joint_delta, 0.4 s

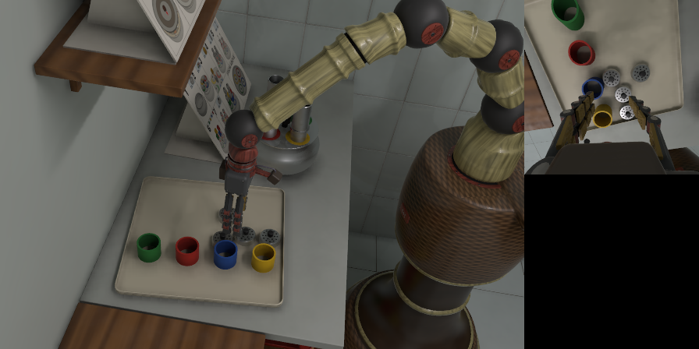R joints -9 33 26 70 0 52 32, 708 102 122, -1 -1 -100, -39 -92 1, 72. Torso joints 251. Camera 883 1023 1168, -17 -70 -69, -98 15 9

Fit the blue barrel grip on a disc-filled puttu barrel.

R475567486441504500523500
